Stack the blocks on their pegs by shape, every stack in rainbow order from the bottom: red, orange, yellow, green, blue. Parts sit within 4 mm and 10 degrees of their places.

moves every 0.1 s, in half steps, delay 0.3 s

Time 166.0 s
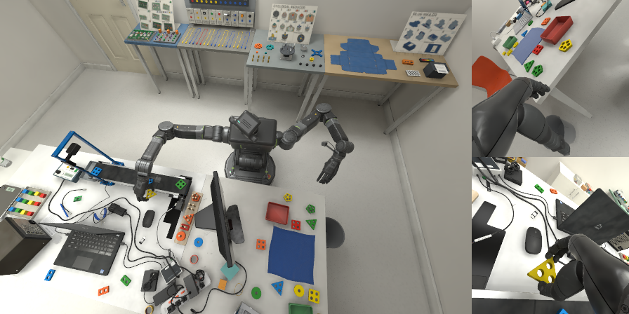C562 R363758326499600501455500411044t515518624i524576625m505577625r490542556l478542551e380729423 L628771362500600499555500584096t515512623i521394624m504394625r487393622l472396602e636734456

R582500454498462499500
R582502452498462499500
R588504450498464499500m502492499
R590506449501464498500
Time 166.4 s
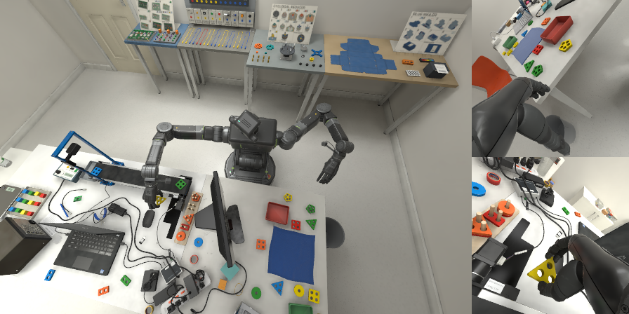C562 R380759316499600501481501402044t515518624i524576625m505577625r490542556l478542551e381723416 L628771362500600499555500584096t515512623i521394624m504394625r487393622l472396602e637733456

R593510448501466498500
R590514449498468499500
R584520453498472499500
R571526459498478499500e518496447
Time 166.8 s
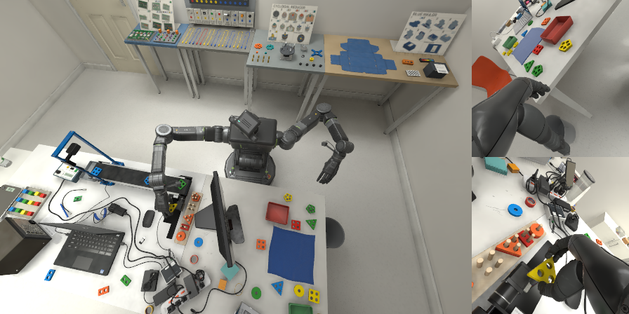C562 R402761303499600501510501401044t515518624i525576625m506578626r490542556l478542551e385716405 L628771361500600499555500584096t515512623i521394624m504394625r487393622l472396602e637733456

R549530472498486499500e511508459
R528528487501492498500e504512478
R512514496499496497500e501506492
R503504499498498499500e501500498
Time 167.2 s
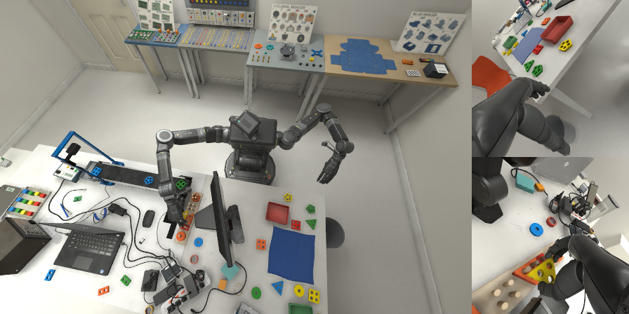C562 R415766296499600501524501403044t515518624i525576625m506578626r490542556l478542551e388714394 L628771361500600500555500584096t515512623i521394624m504394625r487393622l472396602e637734456

R499498502
hold
hold
Ri497491498m501492498
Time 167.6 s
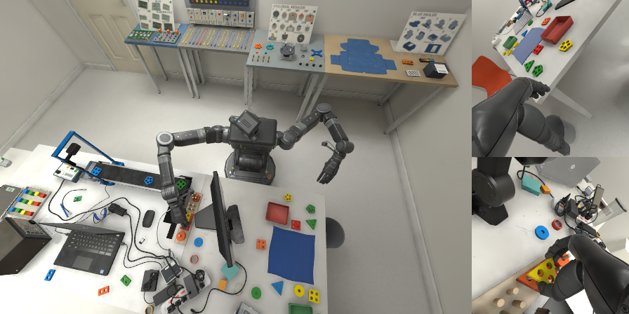C562 R416768295500600500526500403044t515518624i525576625m506578626r490542556l478542551e389715393 L628771361500600499555500584096t515512623i521394624m504394625r487393622l472396602e637734456

R499498504
hold
hold
R499498502
hold
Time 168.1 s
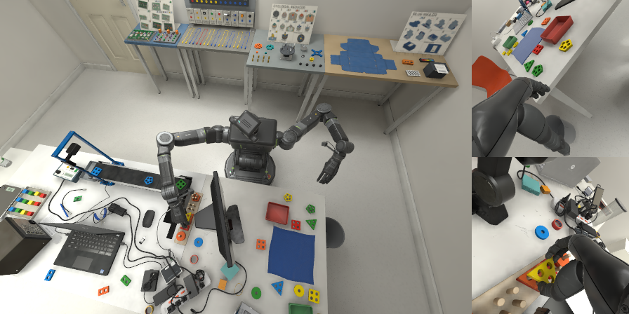C562 R416769295500600500526500403044t515517624i524576625m506577625r490542556l478542551e388715393 L628771361500600500555500584096t515512623i521394624m504394625r487393622l472396602e637734456

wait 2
R501500503500502500500
R503504503
R503506503
R499508502
R499510502
R499510502
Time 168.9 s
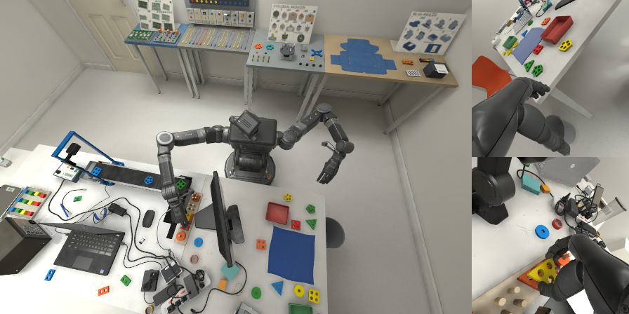C562 R416769295500600500525500403044t515517624i524576625m506577625r490542556l478542551e388715393 L628771361500600500555500584096t515512623i521394624m504394625r487393622l472396602e637734456

R499510502
R499510502
R499510502
R501510503
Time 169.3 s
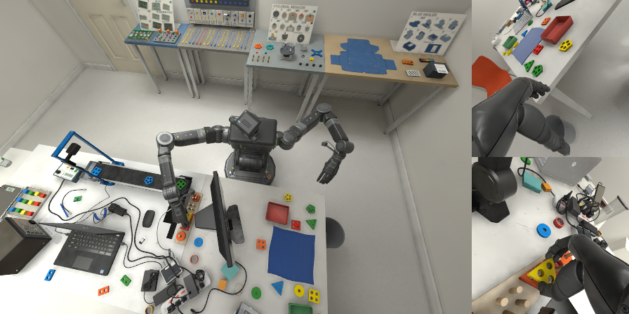C562 R416772296500600500525500403044t515517624i524576625m506577625r490542556l478542551e388716393 L628771361500600500555500584096t515512623i521394624m504394625r487393622l472396602e637734456

R501510503
R500508500
R500508500
R499508502
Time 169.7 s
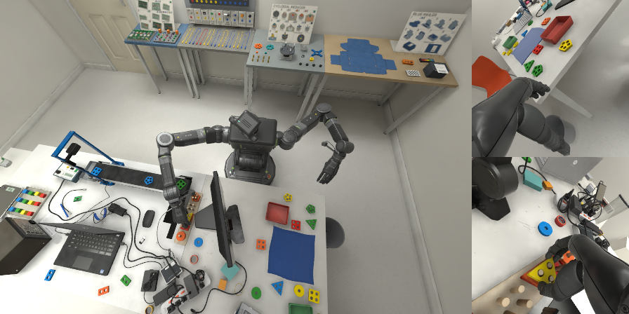C562 R416775296500600501525501403044t515517624i524576625m506577625r490542556l478542551e388717393 L628771361500600500555500584096t515512623i521394624m504394625r487393622l472396602e637734456

R499510502
R499508502
hold
hold
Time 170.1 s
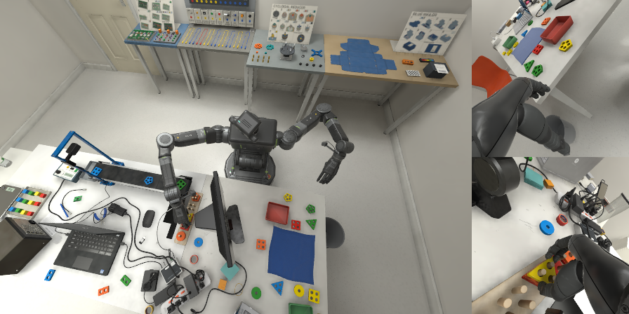C562 R416777296500600500525500403044t515517624i524576625m506577625r490542556l478542551e388717393 L628771361500600500555500584096t515512623i521394624m504394625r487393622l472396602e637734456

Rt502512498i498494499m501494499
Rt501504500i499498500m500498500
Rt500499500i500501500m500501500
Rt499499500i500501500m500501500
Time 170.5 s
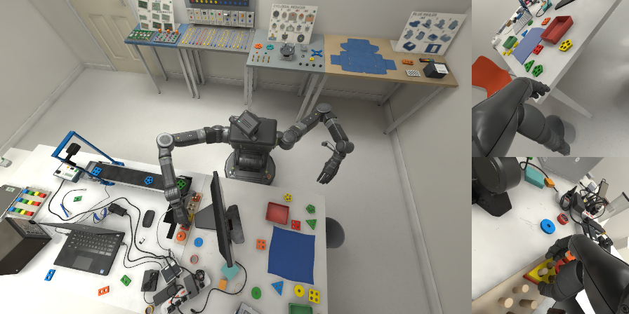C562 R416778296500600500525500403044t515517624i524576625m506577625r490542556l478542551e388717392 L628771361500600499555500584096t515512623i521394624m504394625r487393622l472396602e637734456

Rt500499500i500502500m501502500
R499494502t500498500i500502500m501503500
R499484502t500497500i499503500m500504500
R501468503i499503500m500503500
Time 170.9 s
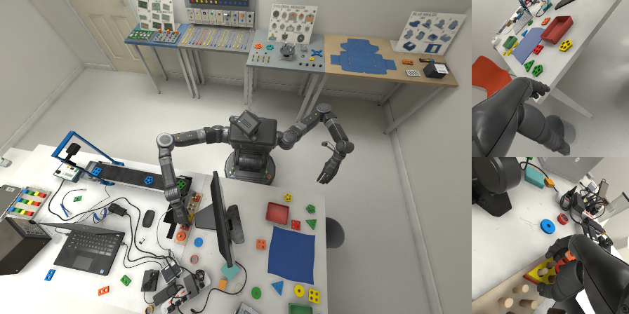C562 R416778296500600500525500403048t515515624i525578625m506579625r490542556l478542551e388717392 L628771361500600500555500584096t515512623i521394624m504394625r487393622l472396602e637734456

R505450510t500498500m500501500
R510436523t500499500i500501500m500499500r500498503l500499504
R522438549r500498506l500499503
R533446570l500498506
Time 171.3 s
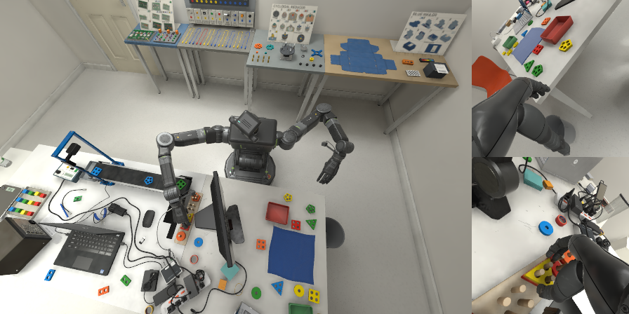C562 R417772296500600500525500403054t515512624i524581625m506583625r490542556l478542551e388716394 L628771361500600500555500584096t515512623i521394624m504394625r487393622l472396602e637734456

R535458577
R532466572r500500502l501499504
R525476557r500500502
R517484539r500500502
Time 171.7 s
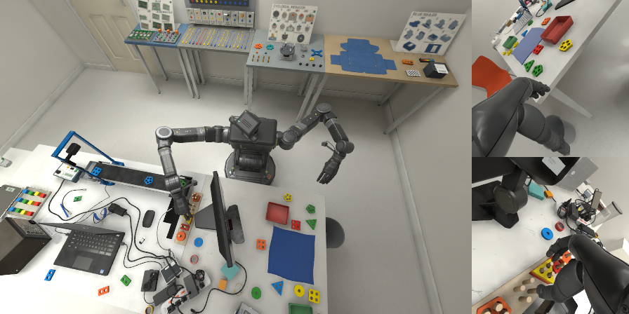C562 R423761309500600500525500403055t515512624i524581625m506582626r490540562l478539557e385714404 L628771362500600499555500584096t515512623i521394624m504394625r487393622l472396602e637734456

R509492521r500500502
R503496508r500500502
hold
hold
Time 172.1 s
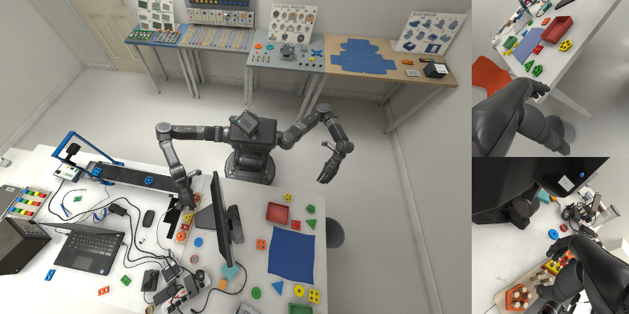C562 R427757318500600500525500403055t515512624i524581625m506582626r490540564l479539559e384715410 L628771362500600499555500584096t515512623i521394624m504394625r487393622l472396602e637734456

hold
hold
hold
R500500500
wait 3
B497500501
B489500504
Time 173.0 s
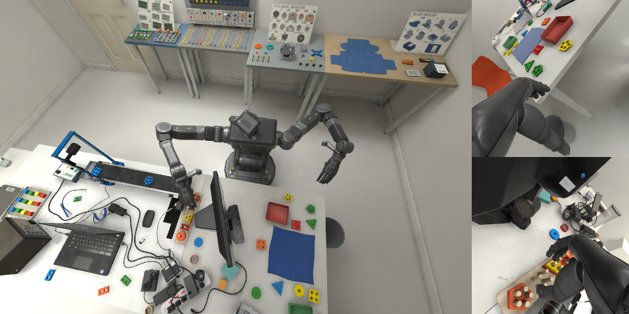C562 R427757318500600500525500403055t515512624i524581625m506582626r490540566l479539559e384715410 L628771362500600499555500584096t515512623i521394624m504394625r487393622l472396602e637734456

B478500508
B466500512
B456500516
B447500519
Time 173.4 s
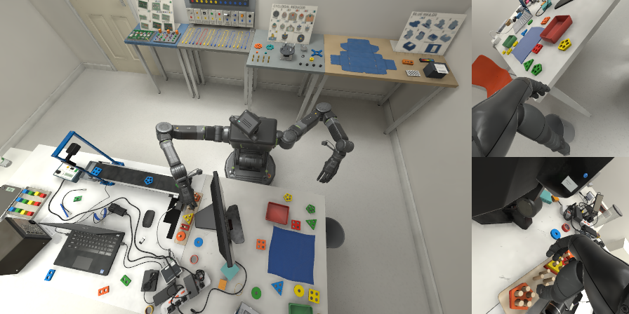C562 R429758321500600501526501404055t515512624i524581625m506582626r490540566l479539559e385715413 L630771367500600500554500584096t515512623i521394624m504394625r487393622l472396602e637734462

B441500521
B437499522
B434499524
B435499523
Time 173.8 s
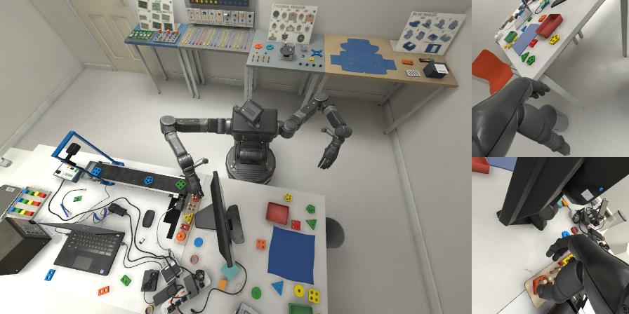C562 R438757338500600500532500405055t515512624i524581625m506582626r490540566l479539559e389715428 L636771395500600499549500587096t515512623i521394624m504394625r487393622l472396602e638734490

B437499523
B441499521
B447500519
B455500516
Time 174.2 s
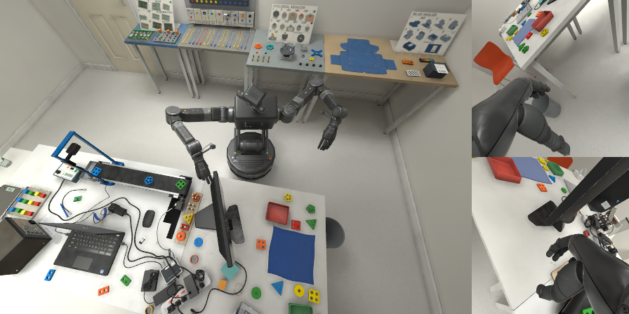C562 R449757361500600500538500408055t515512624i524581625m506582626r490540566l479539559e394715446 L643771431500600499543501590096t515512623i521394624m504394625r487393622l472396602e638734526

B465500513
B477500508
B489500504
B502503506
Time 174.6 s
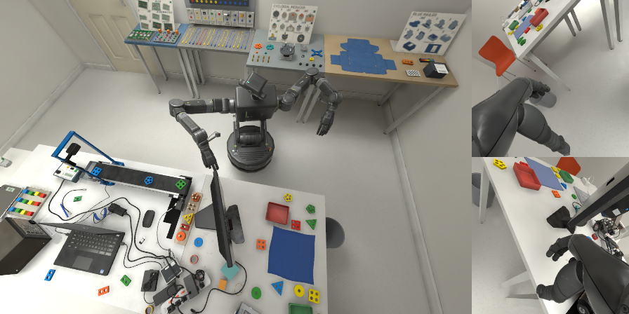C562 R455756378500600500543500410055t515512624i524581625m506582626r490540566l479539559e396715459 L645771457500600499538501592096t515512623i521394624m504394625r487393622l472396602e636734551

B515509518
B527517533
B537525547
B544530556
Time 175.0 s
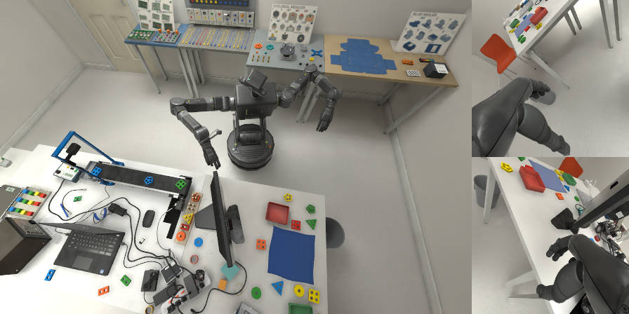C562 R463757373500600500546500411054t515512624i524581625m506582626r490540566l479539559e399715456 L649770461501600499534501594096t515512623i521394624m504394625r487393622l472396602e637733554

B548533562
B548534562
B544531557
B538526549
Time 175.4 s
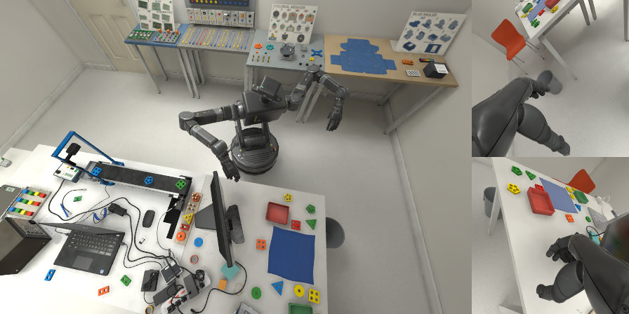C562 R497757350500600500559500419054t515512624i524581625m506582626r490540566l479539559e424715420 L669771464500600500520500598096t515512623i521394624m504394625r487393622l472396602e642734555

B529519537
B517511522
hold
hold
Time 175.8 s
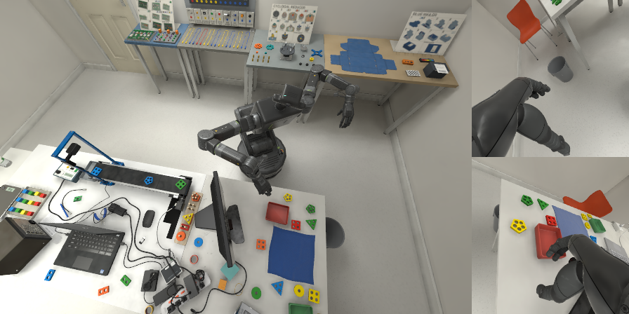C562 R536757332499600500570501429054t515512624i524581625m506582626r490540566l479539559e452715390 L689771470500600500506500600096t515512623i521394624m504394625r487393622l472396602e648734556

hold
hold
hold
hold
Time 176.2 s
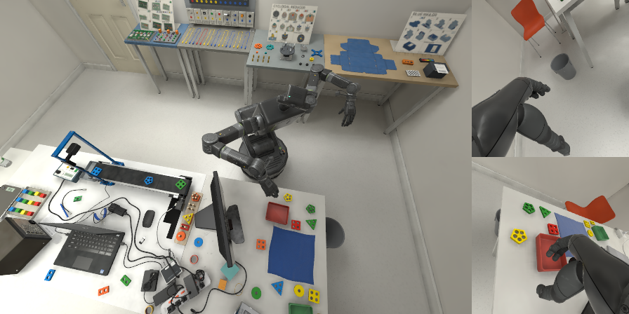C562 R538757331500600500571500430054t515512624i524581625m506582626r490540566l479539559e454715388 L689770472501600499504501600096t515512623i521394624m504394625r487393622l472396602e648734557

hold
hold
hold
hold
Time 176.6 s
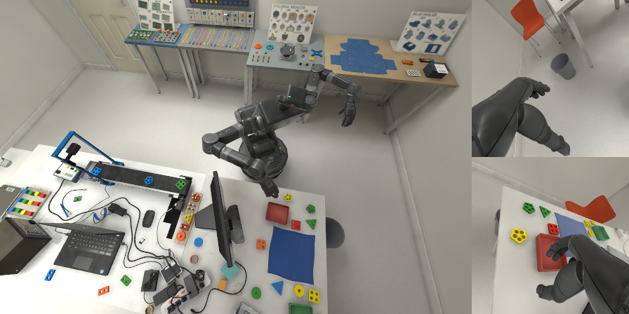C562 R539757331500600500571501430054t515512624i524581625m506582626r490540566l479539559e455715388 L690771471500600500504500600096t515512623i521394624m504394625r487393622l472396602e648734556

R520506499t500496500i500505500m500504500
R542516497t500495500i500506500m500505500
R564528494500502500500
R578534493498506499500
R584538493
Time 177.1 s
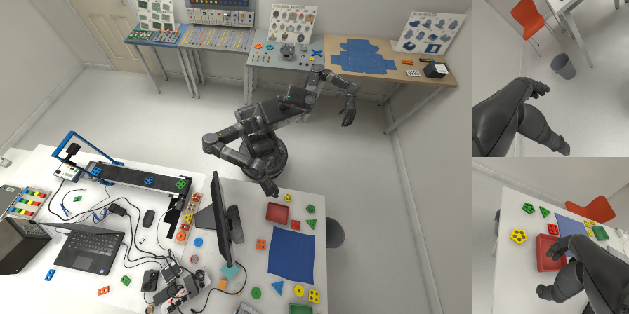C562 R541758330500600500571500430059t515510624i524584625m506584626r490540566l479539559e458713386 L689771471500600500504500600096t515512623i521394624m504394625r487393622l472396602e648734556

R584540493501504498500
R576540492501504498500
R567536493498504499500e565494463
R551528496
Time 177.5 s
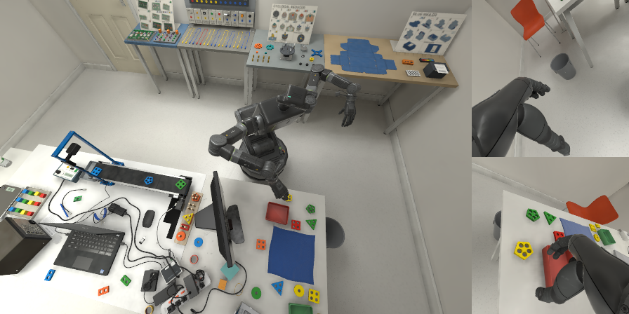C562 R558766329499600500569500428064t515507624i524587625m506586625r490540566l479539559e472705377 L690771471500600500504500600096t515512623i521394624m504394625r487393622l472396602e648734556

R535518498499502497500
R515508499
hold
R497498501500500500500
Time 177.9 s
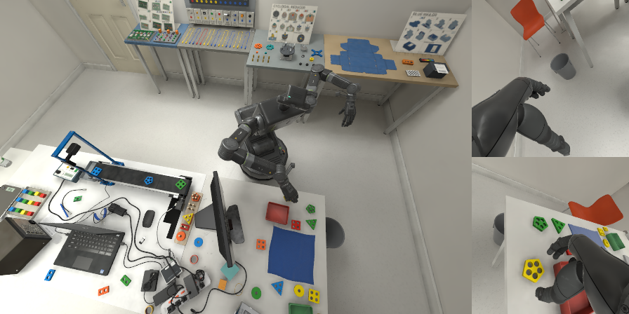C562 R571774327499600500567500426065t515507624i524587625m506586625r490540566l479539559e483704370 L690771471500600500504500600096t515512623i521394624m504394625r487393622l472396602e648734556

hold
hold
hold
hold
hold
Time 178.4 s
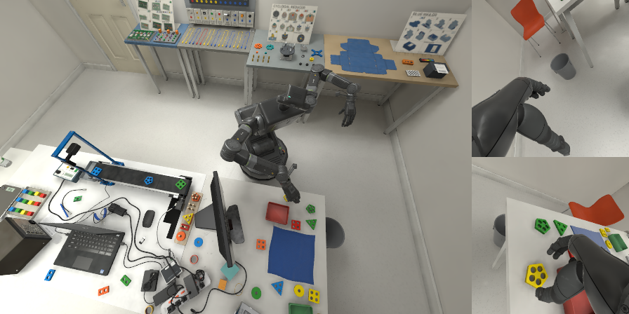C562 R573774328500600500567500426065t515507624i524587625m506586625r490540566l479539559e484704370 L690771471500600500504500600096t515512623i521394624m504394625r487393622l472396602e648734556

R496496500
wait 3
R499514502
R499530502
R499540502
